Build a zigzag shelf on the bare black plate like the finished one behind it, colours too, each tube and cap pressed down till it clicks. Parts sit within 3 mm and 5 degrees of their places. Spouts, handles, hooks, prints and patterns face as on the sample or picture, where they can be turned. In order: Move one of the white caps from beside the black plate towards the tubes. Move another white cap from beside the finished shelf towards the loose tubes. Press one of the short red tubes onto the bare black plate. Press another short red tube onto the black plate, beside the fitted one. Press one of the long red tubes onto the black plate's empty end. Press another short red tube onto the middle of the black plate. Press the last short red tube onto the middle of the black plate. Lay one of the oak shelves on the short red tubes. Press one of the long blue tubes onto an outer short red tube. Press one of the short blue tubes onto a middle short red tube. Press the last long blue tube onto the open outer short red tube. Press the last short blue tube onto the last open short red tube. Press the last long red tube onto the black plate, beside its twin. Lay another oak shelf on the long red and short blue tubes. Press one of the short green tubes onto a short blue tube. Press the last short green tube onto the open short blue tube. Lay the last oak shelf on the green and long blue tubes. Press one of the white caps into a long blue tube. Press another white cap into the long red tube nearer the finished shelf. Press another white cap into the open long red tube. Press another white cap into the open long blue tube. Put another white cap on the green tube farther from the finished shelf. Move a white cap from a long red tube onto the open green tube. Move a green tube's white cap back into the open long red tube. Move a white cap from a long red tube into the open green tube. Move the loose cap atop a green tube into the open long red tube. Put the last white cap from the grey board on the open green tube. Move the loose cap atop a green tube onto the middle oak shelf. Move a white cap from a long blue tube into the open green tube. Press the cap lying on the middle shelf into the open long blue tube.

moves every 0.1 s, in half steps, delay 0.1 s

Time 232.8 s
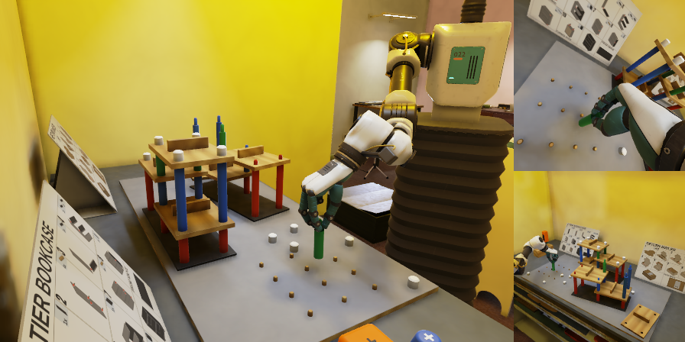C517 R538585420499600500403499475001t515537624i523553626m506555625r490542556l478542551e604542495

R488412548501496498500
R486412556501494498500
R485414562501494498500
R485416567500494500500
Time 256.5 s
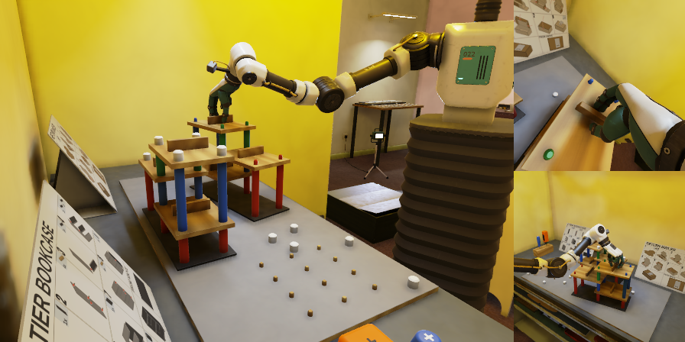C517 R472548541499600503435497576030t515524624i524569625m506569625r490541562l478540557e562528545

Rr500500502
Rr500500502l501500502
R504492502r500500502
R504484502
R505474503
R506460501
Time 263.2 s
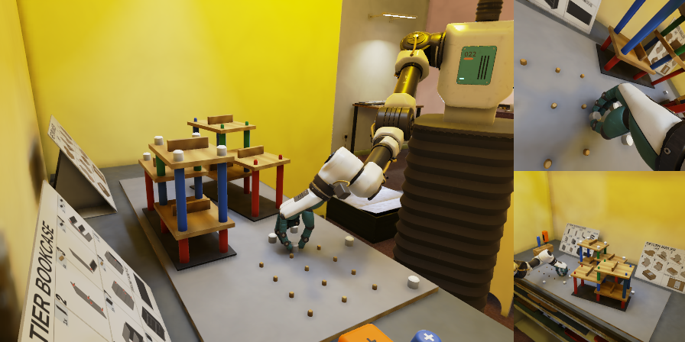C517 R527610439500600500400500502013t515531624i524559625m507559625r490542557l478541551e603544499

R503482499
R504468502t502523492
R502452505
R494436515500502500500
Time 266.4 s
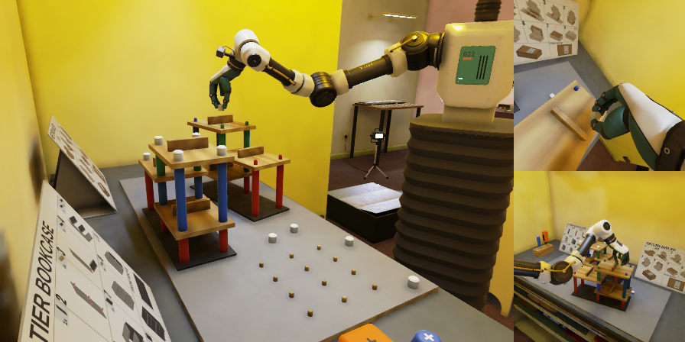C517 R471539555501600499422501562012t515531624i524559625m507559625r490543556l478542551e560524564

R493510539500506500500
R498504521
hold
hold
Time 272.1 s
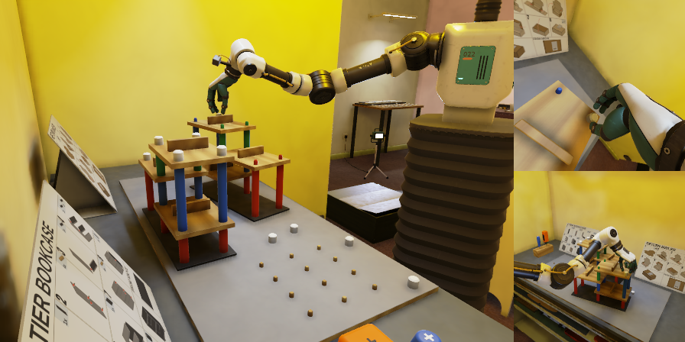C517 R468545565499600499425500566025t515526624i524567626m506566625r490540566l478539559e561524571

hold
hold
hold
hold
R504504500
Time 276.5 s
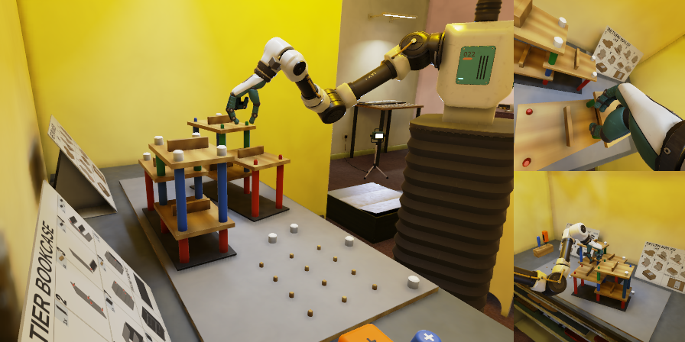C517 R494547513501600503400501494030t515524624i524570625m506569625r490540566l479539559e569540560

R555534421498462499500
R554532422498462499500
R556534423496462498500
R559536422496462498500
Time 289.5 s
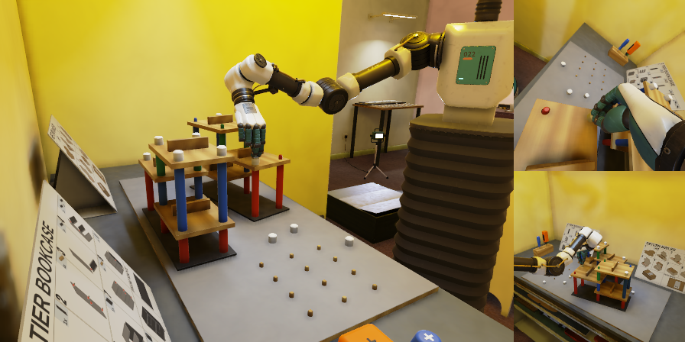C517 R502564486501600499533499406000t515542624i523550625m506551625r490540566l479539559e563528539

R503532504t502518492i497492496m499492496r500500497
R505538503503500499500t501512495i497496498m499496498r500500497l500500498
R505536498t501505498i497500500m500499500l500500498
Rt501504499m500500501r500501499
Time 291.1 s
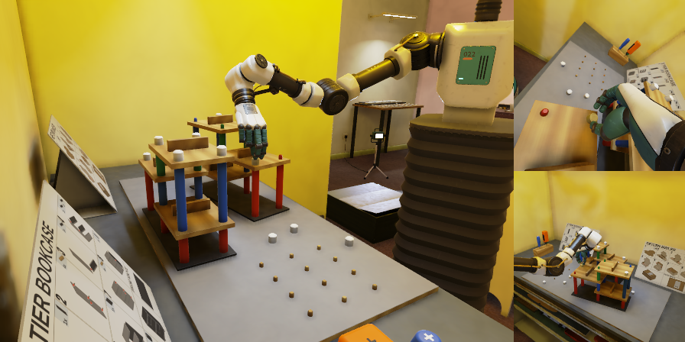C517 R503564486500600500533500405025t515527624i523567625m506567626r490541566l479539560e563529539

hold
R504500500
hold
hold
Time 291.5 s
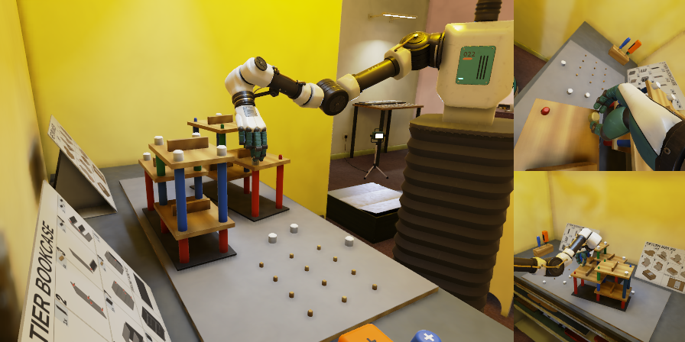C517 R503566486500600500533500405024t515527624i523567625m506566625r490541566l479539560e564529539

R504502502
R504510502t500504500i500495500m500495500
R504508500i500491500
R504502500t500504500i500496500m500495500
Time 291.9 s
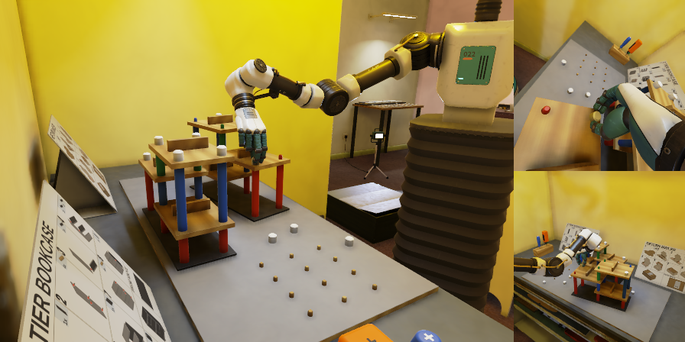C517 R503568486500600500533500405019t515529624i523564625m506564625r490541566l479539560e564530538

Rt500499500i500496500m500495500
Rt501511497i499496499m500495498r500500499l500500499
Rt502523492i498490496m499490495r500500497l500500497
Rt503524491l501500497
Rt503523492i499490496m499489495r500500497
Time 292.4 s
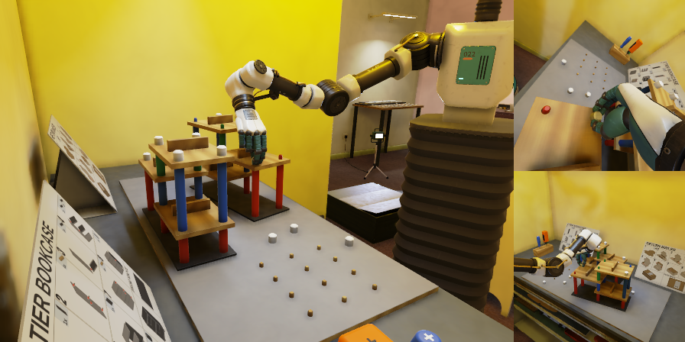C517 R503568486500600500533500405013t515532624i523559625m506560625r490541564l478539558e564530538

Rm500489495r500500497l501501497
R504490500
R504488500t502522492r500501497l500500498
Rt502524491i498489496m500488494r500501497l500500498
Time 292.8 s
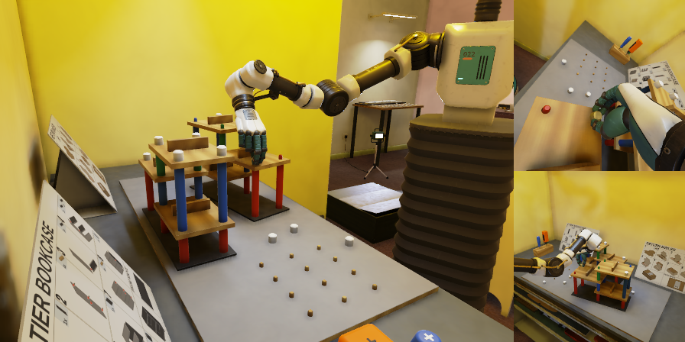C517 R503568486500600500533500405012t515532624i524559625m506560625r490541560l479540555e564530539

Rt503527489i497488496m499486494l500500498
Rt503530487i497486495m499485493r500501498l500501498
Rt504531486i497485494m499484492r500501498
Rt503524491i498489496m500488495
R504494500t501508498i499496499m500496499r500500501
R504496500t500499500i499501500m500502500r500499501l500499501
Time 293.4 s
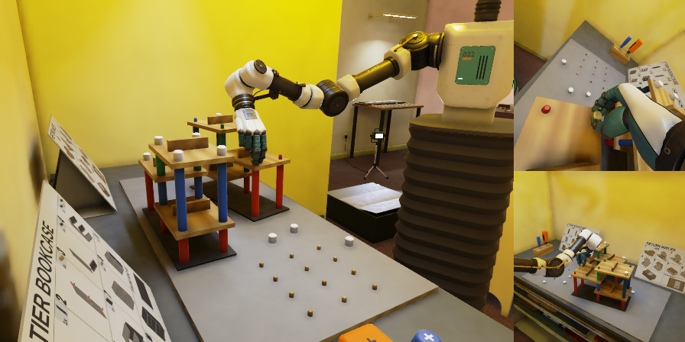C517 R502568486500600500533500405012t515533624i525559625m505560625r490542557l478541552e564530539

Rt500497500i499503500m500504500
Rt500496500i500505500m500505500
Rt500493500i500509500m501508500r500499503l500500503
R504496500i500507500m501506500r500499506
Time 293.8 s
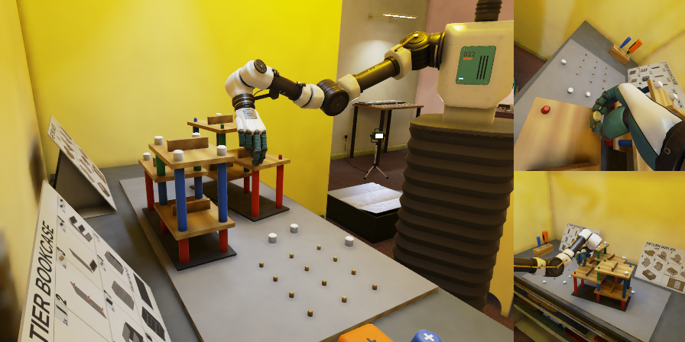C517 R502568486500600500533500405021t515528624i524564625m505565626r490541558l478540553e564530538

R504486502t500497500l501500502
R504476502r500500504l501500502
R510464498
R518460491r500500502l500500502
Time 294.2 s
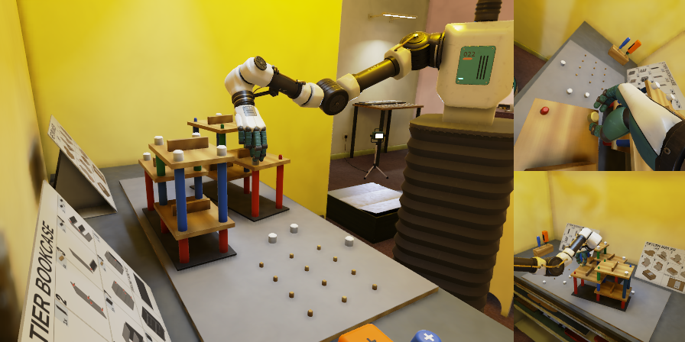C517 R502565486500600500533500405030t515524624i524570625m506569626r490540564l479540556e564529538

R534470479l500500502
R549486467501498498500r500500501
R563512456l500500501
R570534449500498500500l500500501
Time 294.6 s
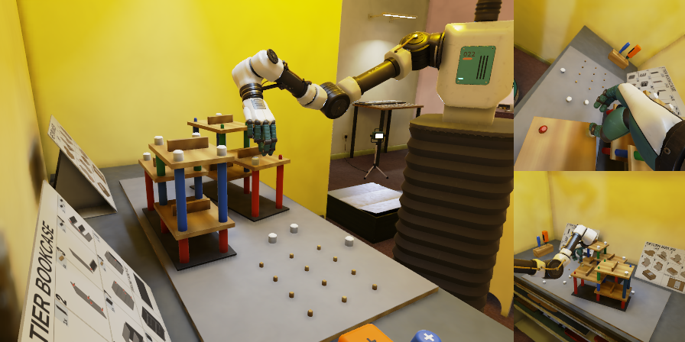C517 R510561481500600500533500406030t515524624i524570625m506569626r490540566l478540558e565532539

R574550449
R573554450
R572556454l501499501
R574556453
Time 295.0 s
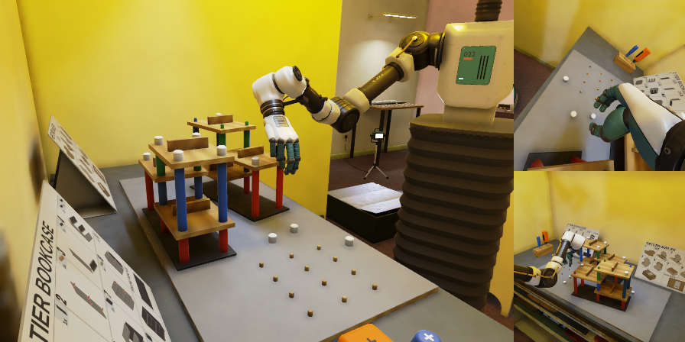C517 R525572470500600500534500406030t515524624i524570625m506569626r490540566l478540559e573544537

R573556455
R575556456
R574556458
R574556458
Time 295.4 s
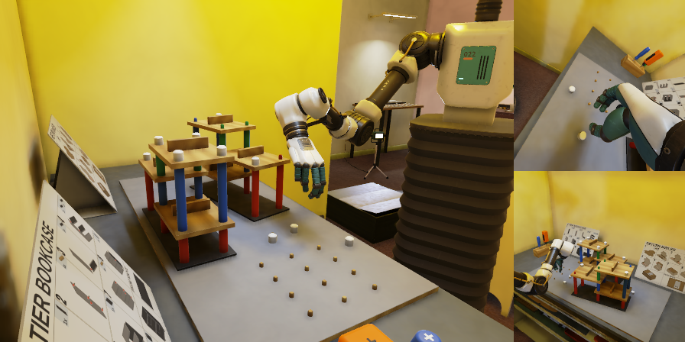C517 R540585460501600500534500406030t515524624i524570625m506569626r490540566l479539560e585554533

R576556459499502502500
R575552460
R568546466
R556538471
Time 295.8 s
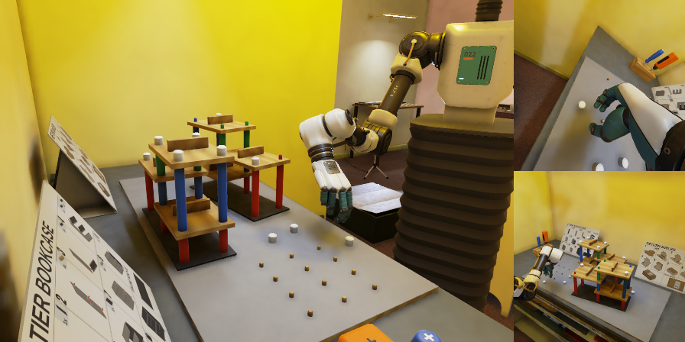C517 R556597451500600500533500406030t515524624i524570625m506570626r490540566l479539560e599562528

R541526478
R526516489
R512504495
hold
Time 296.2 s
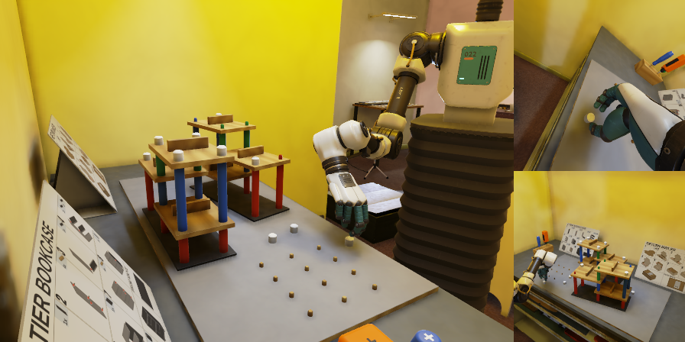C517 R563603448500600500533500406030t515524624i524570625m506570626r490540566l479539560e607564525

hold
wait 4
R500498500
hold
hold
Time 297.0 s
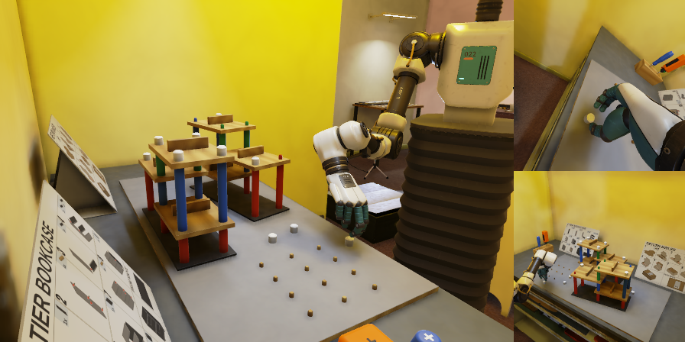C517 R563603447500600500533500406030t515524624i524570625m506570626r490540566l479539560e607564524

hold
R504504502500502500500
R502512501
R502520501
R502524501t500504500i500495500m500495500
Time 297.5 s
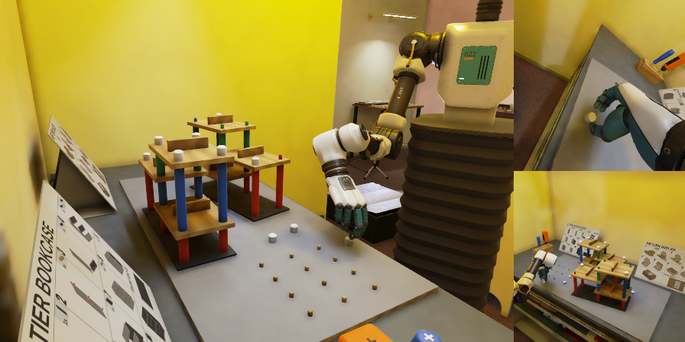C517 R562605447500600500532500405030t515524624i524570625m506570626r490540566l479539560e608565525

R502520501
R504514500t500504500i500495500m500495500
R503506499t500504500i500495500m500494500
Ri500495500m500495500
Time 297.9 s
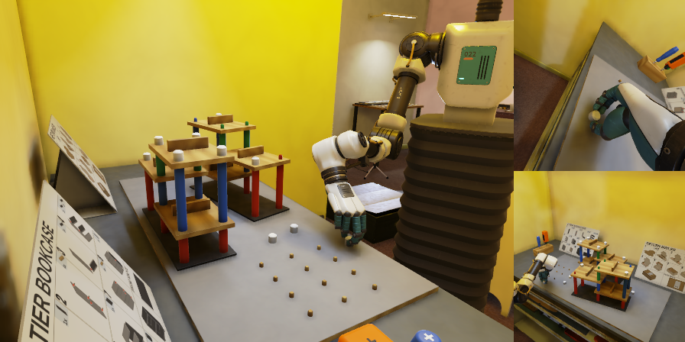C517 R562609447500600500532500405021t515528624i524564625m506564626r490540566l479539560e608565525

R502496501t500503500i500495500m500494500
Rt500499500m500494500
Rt500504499i499497499m500498499
Rt501515496i498494498m500495497r500501498l500500498
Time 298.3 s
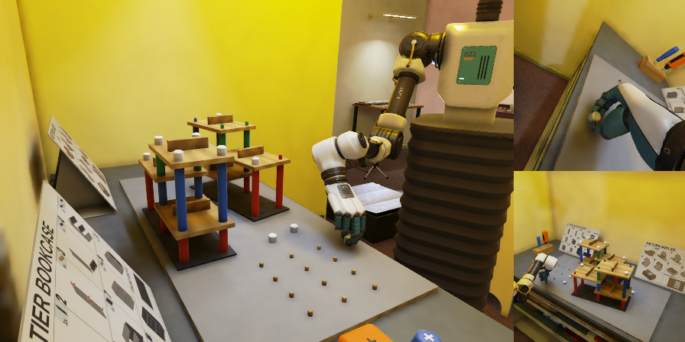C517 R562609447500600500532500405016t515528625i524560626m506558626r490540566l479539560e608565525

Rt502521494i498492497m500494496r500500497
Rt502519494m500493496r500500497l501500497
Ri499490497m500492496r500500497
Rr500500497l501501497
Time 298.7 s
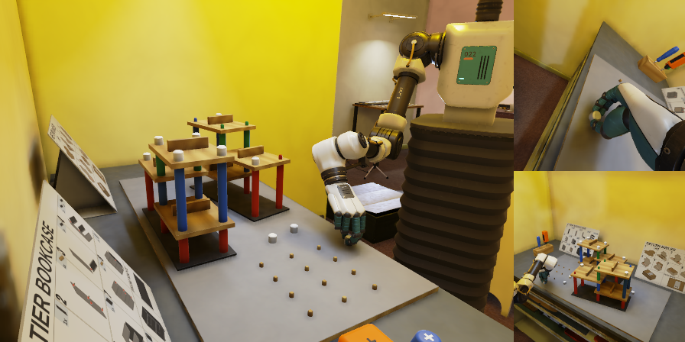C517 R562609447500600500532500405013t515531624i524560626m506559625r490540563l479539557e608565525

Rr500500497
hold
Rm499491496r500500497l500500498
R503486499
R502474501l500500498
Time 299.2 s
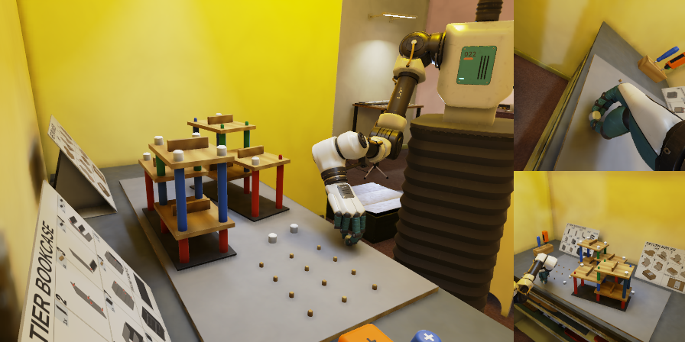C517 R562609447500600500532500405012t515531624i525560626m506559625r491540559l479540554e608565525

R501458503r499501498l500501498
R495446509
R483434525
R469426542498500499500r500502499l500501499
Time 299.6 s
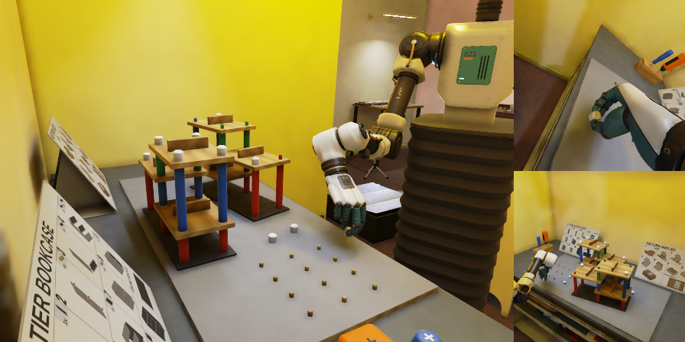C517 R562602448500600500532500405012t515531624i525560626m506558625r490541557l479540552e607564525

R456430558t502518494i497489496
R447438567t502521493i497488496m500490496
R444442572t503523491i497487495m500489495
R446444573
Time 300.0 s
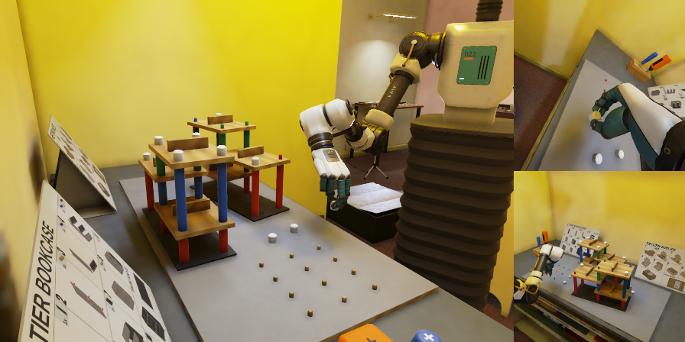C517 R552588459500600499532499405012t515531624i524560626m506558625r490542556l478541551e595562535

R446446573m499489495
R446446573500498500500t502523492
R446446573
R447446576
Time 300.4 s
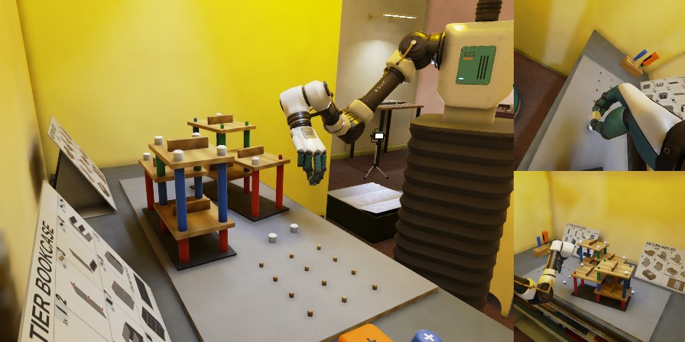C517 R540577475500600499533499405012t516532624i524560626m506558625r490543556l478541551e581554552

R446446578
R449450575503502499500t502524491i498486495
R455460569
R459470560
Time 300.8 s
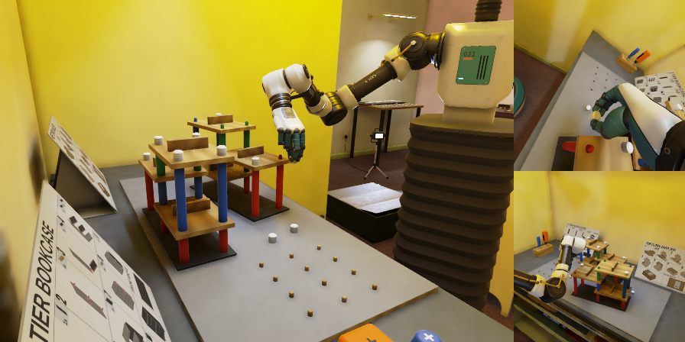C517 R528566491500600500533500405012t515532624i524559626m506558625r490543556l478541551e570541568

R472482544
R484490526
R494494511
hold
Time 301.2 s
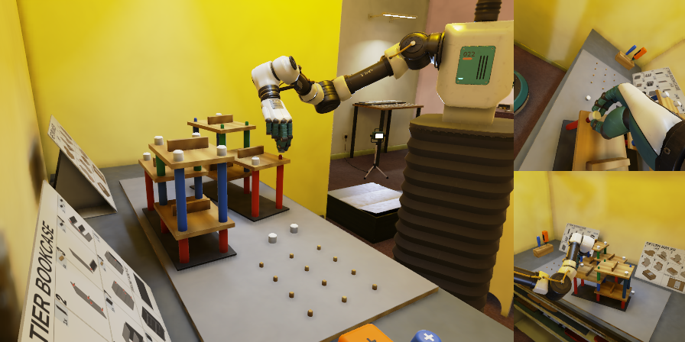C517 R521562501501600500532500405012t515532624i525559626m506558625r490543556l478541551e567532576

hold
hold
hold
R506500501502500505500
R506506501503500508500
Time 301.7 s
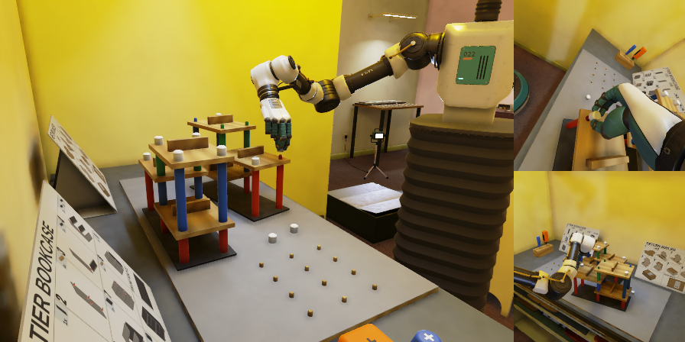C517 R521562502500600500532500405012t515532624i525559626m506558625r490543556l478541551e567532576

R506510501
R504514500
R503514499
R503512499
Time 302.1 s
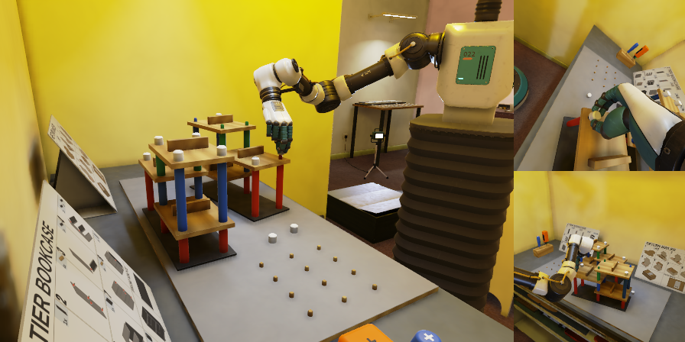C517 R521565502497600501532502405012t515532624i525559626m506558625r490543556l478541551e568533577

R502508501
Rt504524491
R504498502
hold
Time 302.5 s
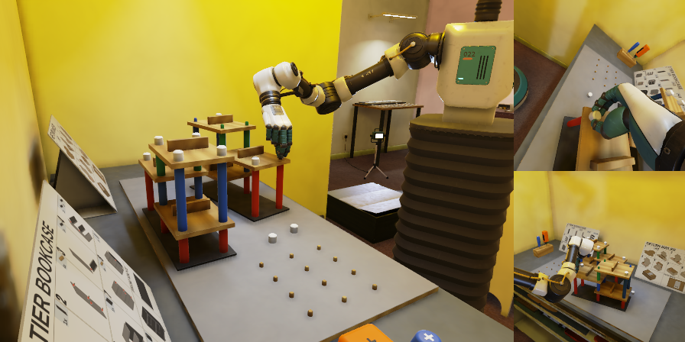C517 R521567501497600501532502405011t515532624i525559626m506558625r490543556l478541551e568534577

Rt503518494i497489496m499491496
Rt501506499i499496499m500497499
R504498502t500499500i500501500m500501500
Rt500497500i500503500m501503500
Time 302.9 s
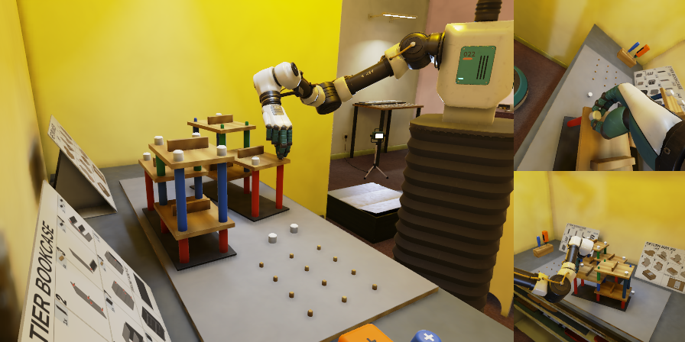C517 R521567502497600501532502405012t515531624i524560626m506558625r490543556l478541551e568534577

Rt500496500i500505500m500505500
R502486501499500497500t500495500i499506500m500507500r500500503l500500503
R503476499498500495500t500505500i499494499m500500499r500498510l501498509
R502478501i499493499m500499499
